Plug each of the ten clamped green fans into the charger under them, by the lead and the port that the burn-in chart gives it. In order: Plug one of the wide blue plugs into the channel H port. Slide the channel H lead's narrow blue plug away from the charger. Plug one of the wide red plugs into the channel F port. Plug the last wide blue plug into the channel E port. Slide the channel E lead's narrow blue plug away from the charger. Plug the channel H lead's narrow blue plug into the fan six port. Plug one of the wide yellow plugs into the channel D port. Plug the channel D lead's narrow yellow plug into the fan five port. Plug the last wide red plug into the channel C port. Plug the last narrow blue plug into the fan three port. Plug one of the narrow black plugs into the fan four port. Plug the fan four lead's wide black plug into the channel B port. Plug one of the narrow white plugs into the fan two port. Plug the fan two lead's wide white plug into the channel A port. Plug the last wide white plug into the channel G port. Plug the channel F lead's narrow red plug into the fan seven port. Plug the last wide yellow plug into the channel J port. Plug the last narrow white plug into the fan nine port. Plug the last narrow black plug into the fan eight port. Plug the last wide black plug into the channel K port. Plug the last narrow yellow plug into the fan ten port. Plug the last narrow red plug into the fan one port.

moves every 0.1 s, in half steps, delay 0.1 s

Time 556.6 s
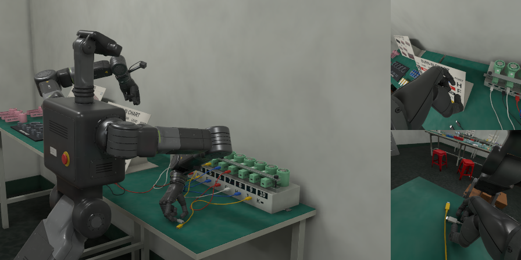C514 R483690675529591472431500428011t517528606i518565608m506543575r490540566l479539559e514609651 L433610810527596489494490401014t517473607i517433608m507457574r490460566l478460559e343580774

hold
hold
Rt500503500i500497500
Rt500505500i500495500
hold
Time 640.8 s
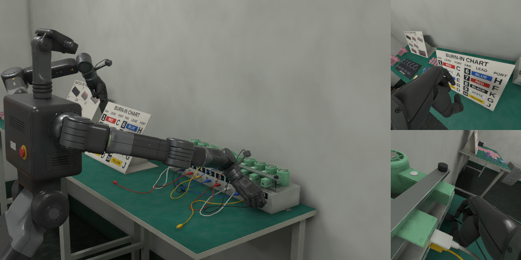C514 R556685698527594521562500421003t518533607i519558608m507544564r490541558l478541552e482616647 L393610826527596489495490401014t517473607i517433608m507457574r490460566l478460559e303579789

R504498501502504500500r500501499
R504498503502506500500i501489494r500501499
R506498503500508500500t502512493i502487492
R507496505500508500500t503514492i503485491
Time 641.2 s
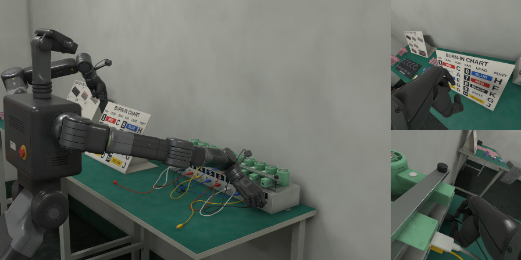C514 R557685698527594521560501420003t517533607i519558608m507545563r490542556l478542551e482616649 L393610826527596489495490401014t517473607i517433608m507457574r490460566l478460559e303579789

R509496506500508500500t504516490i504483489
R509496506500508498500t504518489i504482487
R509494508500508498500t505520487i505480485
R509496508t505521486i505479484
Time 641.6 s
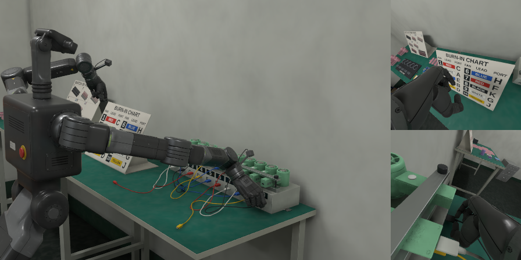C514 R557685698528594519555500417003t515534606i518558609m507545563r490543556l478542551e480617654 L393610826527596489495490401014t517473607i517433608m507457574r490460566l478460559e303579789

R509498508
R509500508t506521487
hold
R509498506502500500500
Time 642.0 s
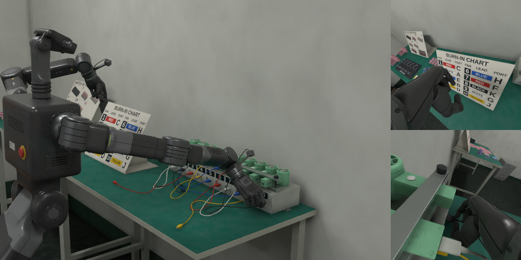C514 R557685698529594518553500415003t515534606i518558609m507545563r490543556l478542551e479617656 L393610826527596489495490401014t517473607i517433608m507457574r490460566l478460559e303579789

hold
hold
R504498501t504516491i504483489
R499500496502500500500t501506497i501494497
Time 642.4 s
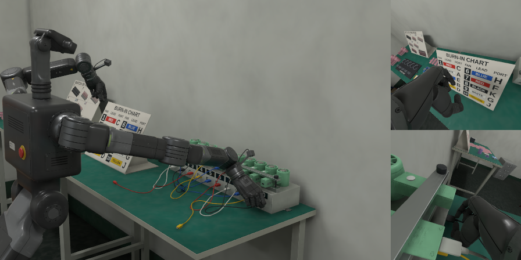C514 R557685698528594518552501415003t515534606i518558609m507545563r490543556l478542551e479617656 L393610826527596489495490401014t517473607i517433608m507457574r490460566l478460559e303579789

R499500496t500499500i500501500
R499500496500500502500
R496498497500494500500t500498500i500503500
R493498495500488500500t500497501i500503500
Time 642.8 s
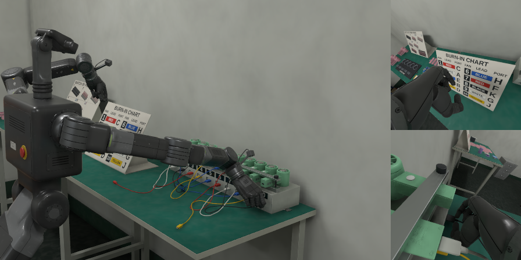C514 R557685699528594519553501415004t515533606i518559608m507545563r490543556l478542551e480617654 L393610826527596489495490401014t517473607i517433608m507457574r490460566l478460559e303579789

R491496492500484498500t500494501i499507500m500499502r500499501l500499501
R493496495500484500500t501494501i499507500m500499505r500498504l500500503
R494496497t502497499i499505499m500498507r500499503l500499504
R496498497500494500500t502499499m500499507r500499507l501497504
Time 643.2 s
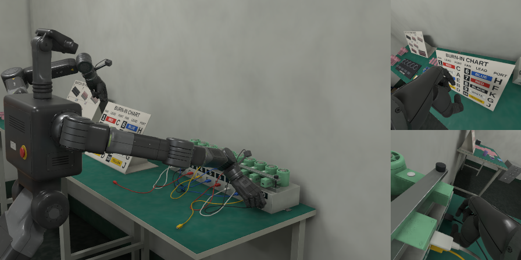C514 R556685698527594521560500420012t515528607i517565609m507544565r490542558l478541552e482616648 L393610826527596489495490401014t517473607i517433608m507457574r490460566l478460559e303579789

Rm499500506l501498505
hold
Rm500500503r500500502
R500498498r500500502l500500502
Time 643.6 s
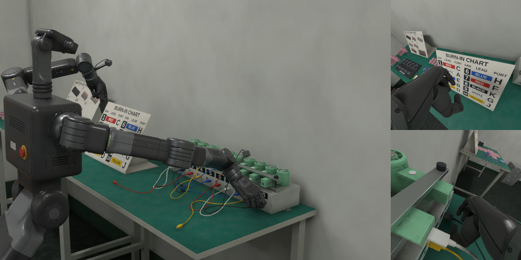C514 R556684698527594521562500422014t517527606i517567608m506543573r490541564l479539558e482616646 L393610826527596489495490401014t517473607i517433608m507457574r490460566l478460559e303579789

Rm500500501e503482507
Re506470513
Re505462517
Re503466517
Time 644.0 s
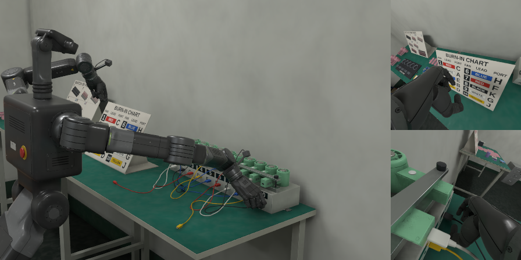C514 R556685698527594521562500421014t517527606i517567608m506543574r490541566l478539560e483613647 L393610826527596489495490401014t517473607i517433608m507457574r490460566l478460559e303580789

R498498498e501468516
Re500470520
Re498470522
Re497472524
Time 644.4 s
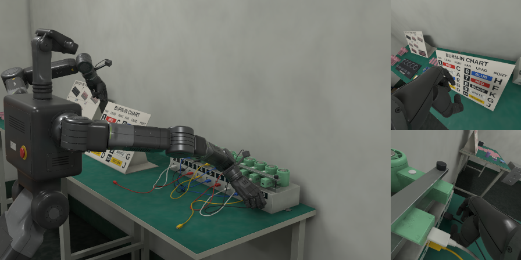C514 R556685698527594521562500421014t517527606i517567608m506543574r490541566l478539560e483607650 L393610826527596489495490401014t517473607i517433608m507457574r490460566l478460559e303580789

Re495472524
Re495476524
hold
hold
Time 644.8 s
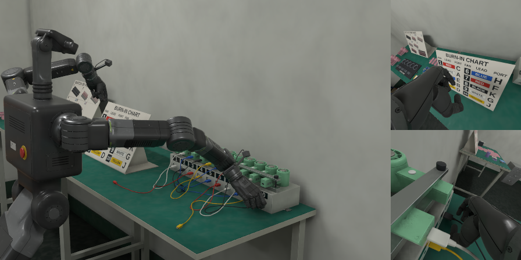C514 R556685698527594522562500422014t517527606i517567608m506543574r490541566l478539560e483601655 L393610826527596489495490401014t517473607i517433608m507457574r490460566l478460559e303580789

hold
R492478488500502500500t500502500i500498500
R482456476500504500500t500502499i500498499l501500499e515466456
R467428459503510496500t501507498i501494498m500500498r500500498l501500498e522450421
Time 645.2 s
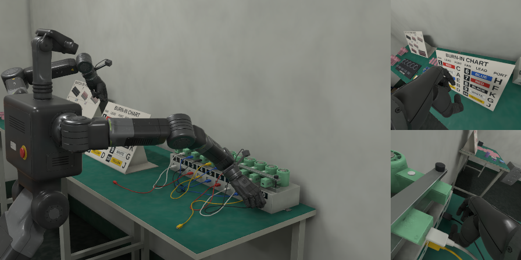C514 R555683697527594521561500421012t517527606i517567608m506543574r490541566l478539560e483600655 L393610826527596489495490401014t517473607i517433608m507457574r490460566l478460559e303580789

R451418448505518495500t500501499i500498499m500501500r500499500l501500500e520458400
R435414445505530493500t501505498i501495498m500500498r500500498l500500499e514468409
R423424448504542493500t500497501i500502501m500500501r500500501l500500501e506478436
R411446456501554494500m500500501e501484472
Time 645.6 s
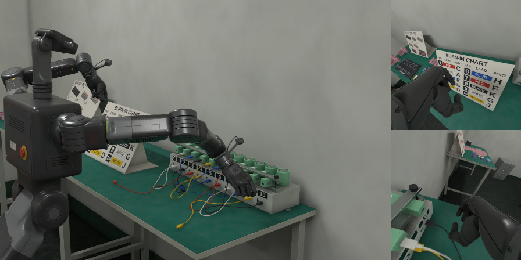C514 R545667687533592519549501413006t518532604i518563606m506543573r490540565l479539559e486591638 L393610826527596489495490401014t517473607i517433608m507457574r490460566l478460559e303580789

R407466465500562498500i499503502e498488498
R403482473500564500500e498490520
R403490477500566500500e497494524
R404496479500566502500e499502528
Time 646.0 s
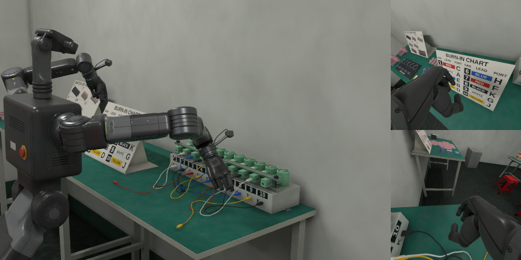C514 R528661681541591506512501401011t517529606i517565608m506544574r490540566l479539560e486588634 L393610826527596489495490401014t517473607i517433608m507457574r490460566l478460559e303579789

R406498480500568502500e498504520
R406500480500566502500e498500520
R406498480500566502500e498494512
R408496480500566502500e497484514
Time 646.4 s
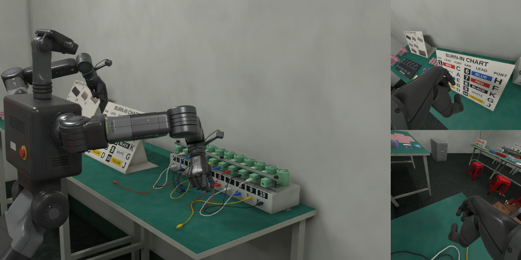C514 R510660676539591488469501405011t517528606i517566608m506544574r490540566l479539560e486588638 L393610826527596489495490401014t517473607i517433608m507457574r490460566l478460559e303580789

R406498480500568502500e498486500
R408498480500566502500
R408496480500566502500
R406500480500568502500
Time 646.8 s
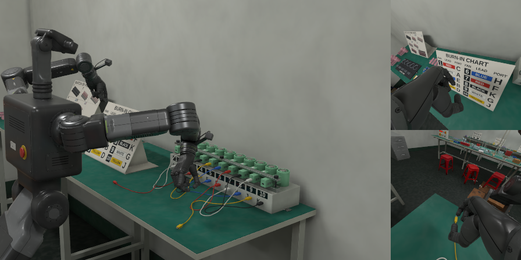C514 R492659672531591473432501427011t517528606i517566608m506544574r490540566l479539560e486585638 L393610826527596489495490401014t517473607i517433608m507457574r490460566l478460559e303579789

R409498478500568502500
R409496478502566502500
R410496478502564502500
R424498483500556502500
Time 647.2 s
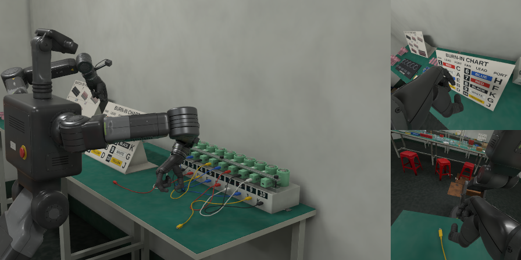C514 R474659668517591463408501462011t517528606i517566608m506544574r490540566l479539560e486587630 L393610826527596489495490401014t517473607i517433608m507457574r490460566l478460559e303579789

R443498487500542502500
R467498493500524502500
hold
R498500500
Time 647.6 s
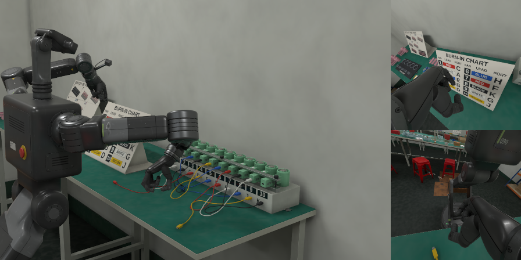C514 R464659666507591459401501485011t517528606i517566608m506544574r490540566l479539560e486588622 L393610826527596489495490401014t517473607i517433608m507457574r490460566l478460559e303579789

hold
hold
hold
B501500500
B507496500
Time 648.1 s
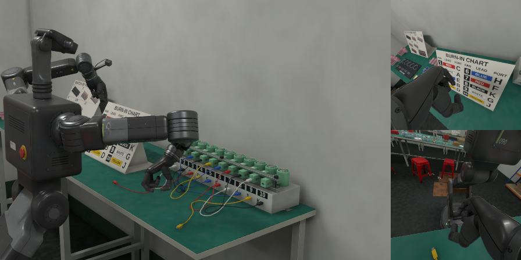C514 R464659666506591459401500486011t517528606i517566608m506544574r490540566l479539560e486588622 L393610826527596489495490401014t517473607i517433608m507457574r490460566l478460559e303579789

B519489500
B533481500
B543474499
B549470499
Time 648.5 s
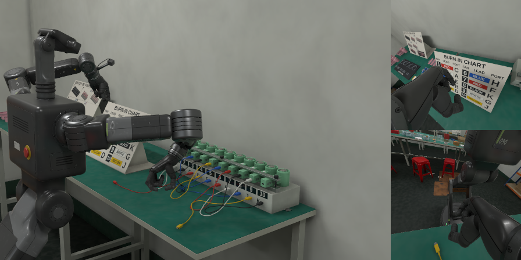C514 R470658667507591460401501485011t517528606i517566608m506544574r490540566l479539560e494588623 L399609827528595489495490401014t517473607i517433608m507457574r490460566l478460559e311579791

B551469499
B548472499
B541476499
B529483500
